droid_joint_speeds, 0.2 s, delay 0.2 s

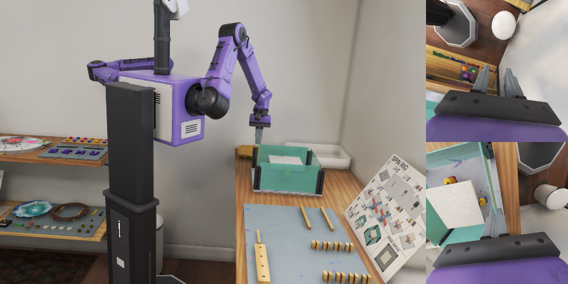R joints 151 -10 0 115 25 -42 -31, 454 -215 194, 0 0 -100, -58 81 0, 2. L joints 153 84 39 124 -38 -119 34, 392 351 293, 0 0 -100, 71 71 0, 33. Torso joints 806. Base. Camera -941 -1072 666, 75 60 -29, 64 -77 5

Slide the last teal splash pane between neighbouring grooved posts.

[-0.27, 0.01, 0.01, -0.06, -0.05, 0.24, -0.07, 1.00, 0.00, 0.00, 0.00, 0.00, 0.00, 0.01, -0.01, 0.65, 0.000, 0.000, 0.000, 0.00]
